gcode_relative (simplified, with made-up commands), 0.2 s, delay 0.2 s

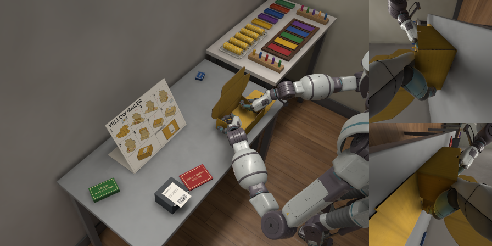R 678 -239 34, 85 -20 -48, 18 98 -10, 0, tips 22 48 152, 31 66 155, 6 63 152. L 713 -16 44, 78 -18 -60, 16 98 -9, 28, tips 22 -36 152, 30 -85 154, 6 -85 154. Base. Camera 242 1212 1528, 33 -57 -75, -87 -50 0

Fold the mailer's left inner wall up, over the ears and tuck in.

T2 G91 G1 X0.0 Y0.0 Z0.0 A0.0 B0.0 C0.0 S9.6
T2 M100 (thumb) 0.8 -2.2 -0.3
T2 M100 (index) 0.0 2.1 -0.2
T2 M100 (middle) 0.0 2.5 -0.1
